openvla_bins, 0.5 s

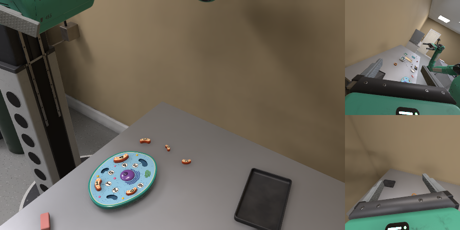R -204 -88 423, 93 36 8, -14 54 -83, 110. L 252 -383 779, -33 70 -63, -92 -39 4, 110. Camera 693, 0 -78 -62

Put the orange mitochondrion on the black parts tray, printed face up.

129 125 126 128 128 128 255 128 125 126 128 128 128 255
